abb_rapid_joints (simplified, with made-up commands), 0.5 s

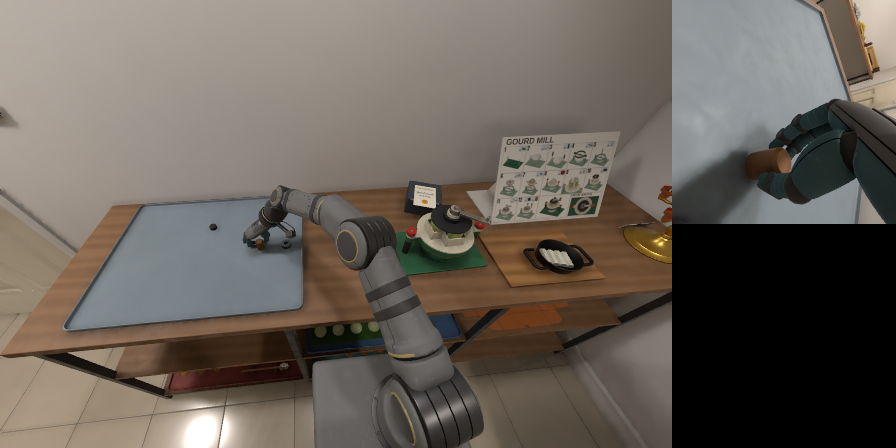R joints -14 59 24 59 19 46 -98, 545 348 34, 26 6 -96, -26 97 0, 20, tips 13 23 104, 20 56 106, 5 55 104. Torso joints 490. Base. Head -6 47. Camera 19 151 662, 68 -7 -73, -10 -99 0
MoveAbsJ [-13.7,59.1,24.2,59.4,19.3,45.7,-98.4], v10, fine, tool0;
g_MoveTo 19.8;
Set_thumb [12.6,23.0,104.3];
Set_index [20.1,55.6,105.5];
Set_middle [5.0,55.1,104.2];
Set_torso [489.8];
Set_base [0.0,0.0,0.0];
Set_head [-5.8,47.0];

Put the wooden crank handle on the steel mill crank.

MoveAbsJ [-12.0,53.2,24.3,62.7,19.6,47.3,-96.1], v50, fine, tool0;
g_MoveTo 4.6;
Set_thumb [13.5,33.6,102.0];
Set_index [18.8,48.5,103.5];
Set_middle [5.5,51.6,103.3];
Set_head [-5.9,47.0];
